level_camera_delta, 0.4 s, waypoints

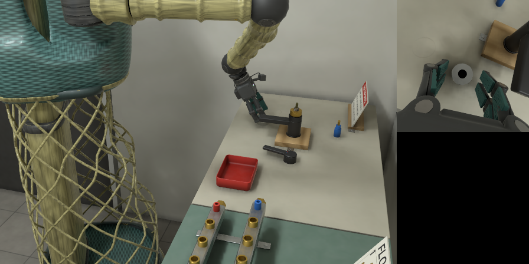R 244 796 1658, 49 87 -6, -16 2 -99, 70. Base. Camera 842, 0 47 88, 100 0 0

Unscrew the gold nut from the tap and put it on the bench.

R510421468534560516500 B500500500
